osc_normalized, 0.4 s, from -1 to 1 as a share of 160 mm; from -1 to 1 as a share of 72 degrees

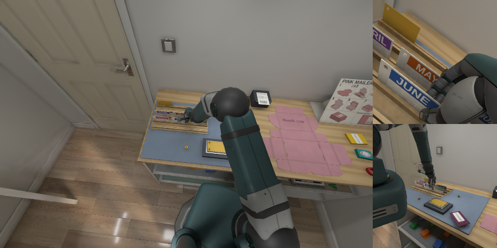R 495 450 69, -11 21 -97, 90 44 0, 15, tips 15 32 124, 21 62 125, 4 62 125. Base. Head 26 57. Camera 3 204 875, 48 24 -84, 44 -90 0

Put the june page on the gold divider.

[0.000, 0.000, 0.000, 0.000, 0.000, 0.000, 0.94, 0.000, 0.044, 0.001, 0.000, -0.041, 0.001, 0.000, -0.052, 0.001, 0.000, 0.000, 0.000, 0.000, 0.000]
